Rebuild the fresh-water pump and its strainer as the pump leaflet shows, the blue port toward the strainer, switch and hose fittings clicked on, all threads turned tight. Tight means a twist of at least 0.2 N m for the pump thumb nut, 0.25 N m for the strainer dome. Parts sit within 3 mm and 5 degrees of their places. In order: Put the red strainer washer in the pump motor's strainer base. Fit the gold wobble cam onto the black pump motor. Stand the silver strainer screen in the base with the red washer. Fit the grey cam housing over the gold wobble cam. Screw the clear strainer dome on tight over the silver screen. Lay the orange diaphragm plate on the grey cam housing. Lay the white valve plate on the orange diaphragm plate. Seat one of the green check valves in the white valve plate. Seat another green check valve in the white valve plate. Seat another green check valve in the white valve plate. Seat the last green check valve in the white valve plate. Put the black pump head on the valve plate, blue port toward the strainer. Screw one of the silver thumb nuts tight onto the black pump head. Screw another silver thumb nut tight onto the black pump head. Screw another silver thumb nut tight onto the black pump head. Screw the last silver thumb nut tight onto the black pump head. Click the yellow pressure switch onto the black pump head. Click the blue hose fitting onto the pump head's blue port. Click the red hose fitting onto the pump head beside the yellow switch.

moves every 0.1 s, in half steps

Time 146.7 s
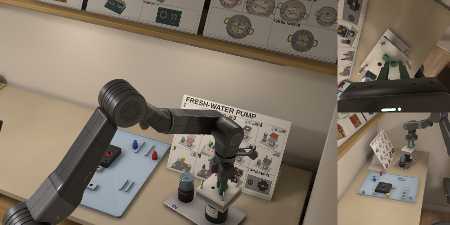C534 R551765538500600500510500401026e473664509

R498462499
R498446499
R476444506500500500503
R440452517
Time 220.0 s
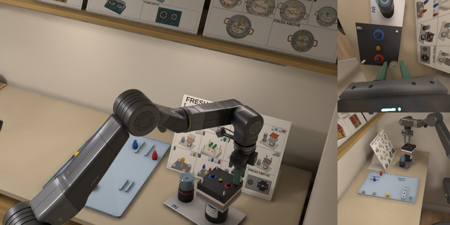C534 R566760545500600499540501592033e482674514

R496498499502396501467
R499498498502432501500
R499496498500472500500
hold
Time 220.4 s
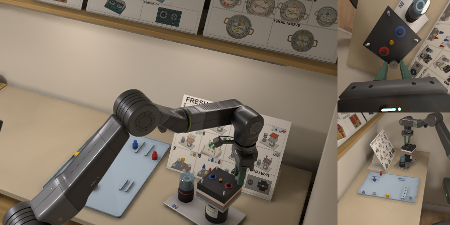C534 R566760544499600500489500599033e482675514

hold
hold
hold
hold
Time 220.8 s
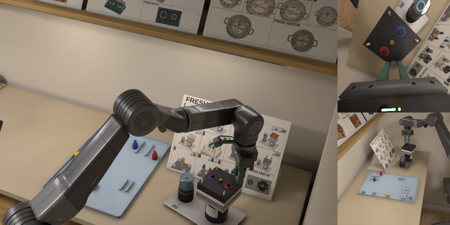C534 R566759544499600500489500599024e482674514

hold
hold
R498498499501542498500
R498498499501586498500
R498498499500602500500
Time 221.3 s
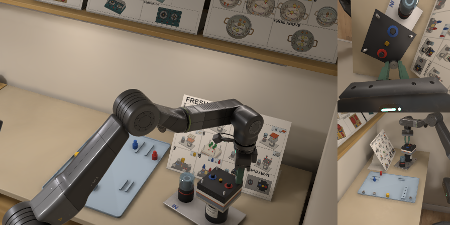C534 R566759544500600500520500598023e482674514

R498498499500604500500
R498498499501604498500
R498500499501604498500
R498500499500604500500
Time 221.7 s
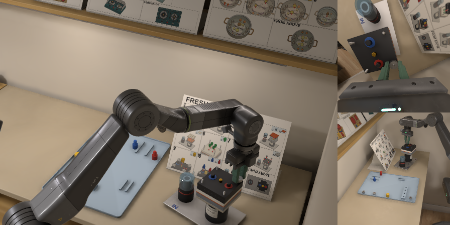C534 R566759544500600500583500556023e482674514

R498500499500604500500
R498500499500604500500
R496500499500604500500
R496500499500604500500
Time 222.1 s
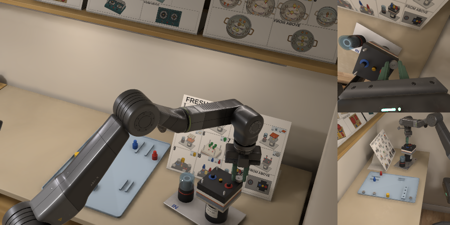C534 R566759544500600500598500482023e482675514

R496500499501604498500
R496500499501604498500
R496500499500604500500
R496500499500604500500
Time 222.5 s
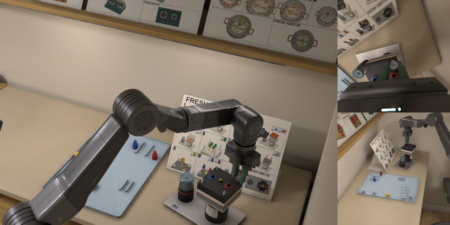C534 R566759544500600500558500419023e482674514

R496500499500604500500
R496500499500604500500
R496500499500604500500
R496500499500604500500
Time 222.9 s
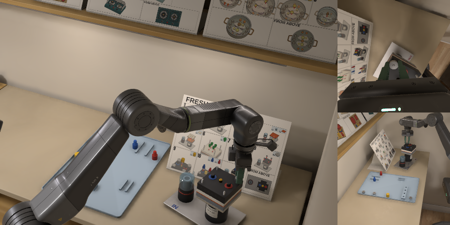C534 R566760544500600500484500401023e482674514

R496500499500604500500
R496500499500604500500
R498500499500600500500
R498500499500584500500
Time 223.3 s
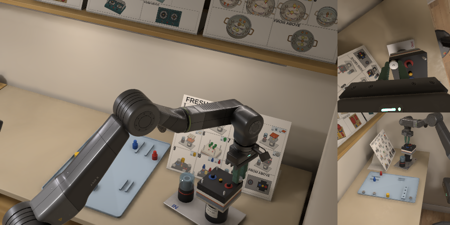C534 R566760544500600500421500439023e482674514

R498500499500568500500
R496500499500562500500
R496500499501556498500
R498500499500536500500
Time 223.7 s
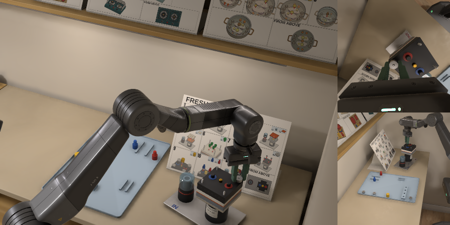C534 R565760545500600500402500479024e482674514

R497500497500516500500
hold
hold
R497498497500500500500
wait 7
R497498497500500500511
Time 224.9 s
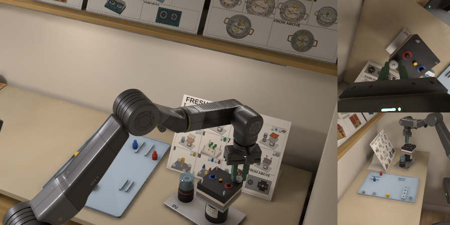C534 R566760545500600500401500485024e482674514

hold
hold
hold
R498496499
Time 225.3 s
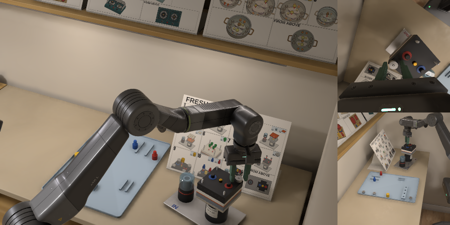C534 R565760544500600500401500485035e482674514

R498490499
R499480498500502500503
R484470500500498500500
R459464506500490500500
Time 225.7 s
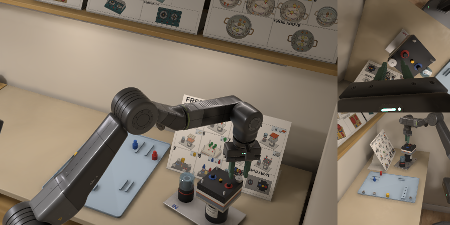C534 R564755545500600500401500483038e480673513

R430470513500478500500
R409484515500468500500
R396496516500464500500
R392500517500462500500
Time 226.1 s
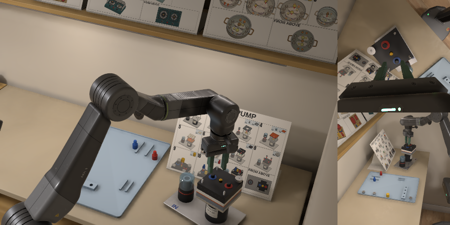C534 R544753549500600500408500461038e468662512

R390504519500462500500
R390506519500462500500
R390510519499462502500
R390516519499462502500
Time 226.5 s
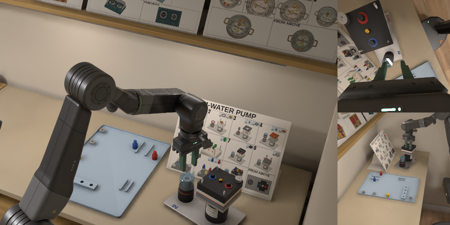C534 R521755553500600499423500436038e453653510

R392524517502462501500
R394528518502462501500
R394528518499464502500
R394528520499464502500
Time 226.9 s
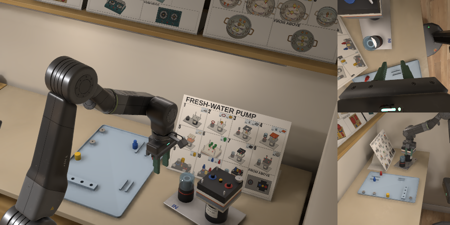C534 R498761557500600500444500417038e442648509

R394528518500462500500
R392528517500462500500
R392530517500462500500
R394530518501462502500
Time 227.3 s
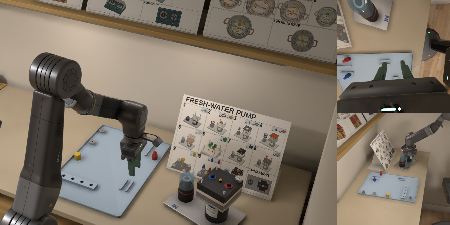C534 R475768561501600500469500405038e432646510

R396530518501464502500
R396530518500464500500
R394530520500462500500
R394528520501462502500
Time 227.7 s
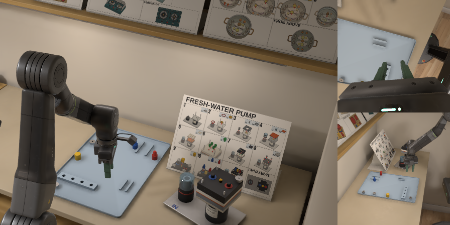C534 R453775565501600500497500400038e423646513

R396530518501462502500
R396530518499462502500
R394530518500462500500
R394530518500464500500
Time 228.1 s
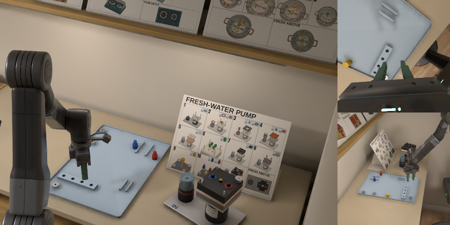C534 R430781569501600500525499403038e414647518

R396530518501464502500
R397530521501462502500
R409530517499464502500
R424530515499470502500
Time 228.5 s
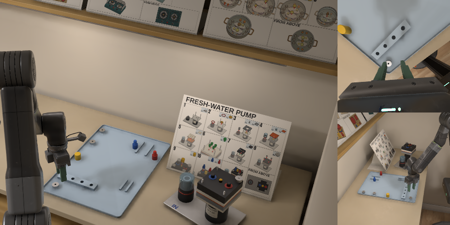C534 R409788573501600499550499413038e403651524

R448532509501480502500
R470530504
R487520501
R496508499500500500500
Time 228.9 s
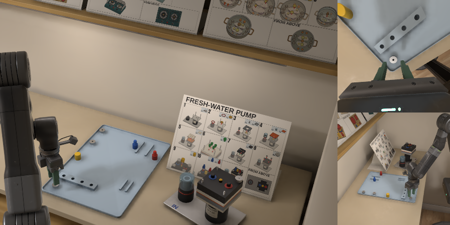C534 R403794575500600500555500417038e398654529

hold
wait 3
R502500499
R504500499
hold
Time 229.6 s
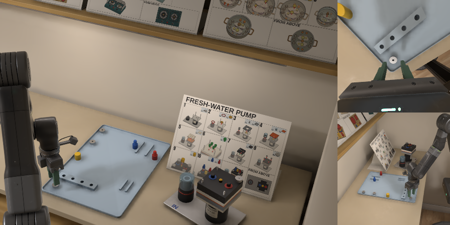C534 R404794575500600500556500417038e398654529

hold
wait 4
R502516499
R502532501
R501534502
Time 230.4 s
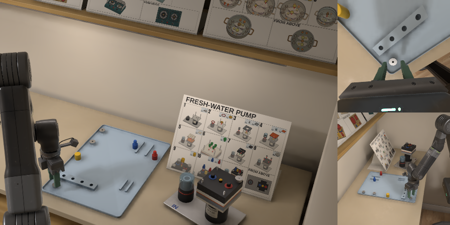C534 R404797575500600500555500417038e397657532

R502526501
R502516499
R501506498500500500462
hold
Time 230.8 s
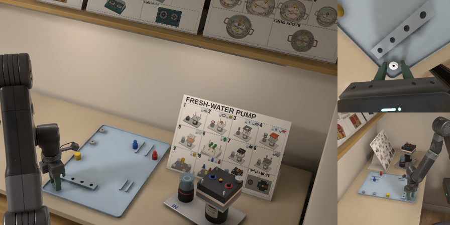C534 R404801575500600500555500417038e397659536

hold
hold
hold
hold
